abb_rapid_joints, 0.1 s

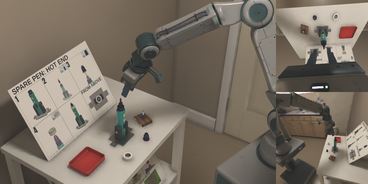R joints 3 27 51 100 -39 50 46, 529 307 236, 34 10 -94, -31 95 -1, 34. Torso joints 483. Camera -438 1085 1151, 61 -52 -60, -65 -76 0
MoveAbsJ [2.8,26.6,51.1,99.5,-39.2,49.7,46.3], vmax, fine, tool0;
g_MoveTo 33.7;
Set_torso [482.8];

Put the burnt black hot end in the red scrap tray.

MoveAbsJ [-1.3,30.0,48.0,96.1,-42.5,49.8,49.2], vmax, fine, tool0;
